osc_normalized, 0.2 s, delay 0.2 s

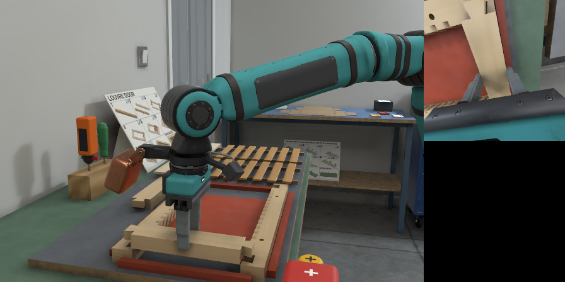R 757 361 76, 3 -1 -100, 18 98 -1, 49. Camera 662 1038 387, 8 -98 -20, -100 -8 0

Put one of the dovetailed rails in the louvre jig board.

[0.000, 0.000, -0.013, 0.003, 0.022, 0.000, 0.28]
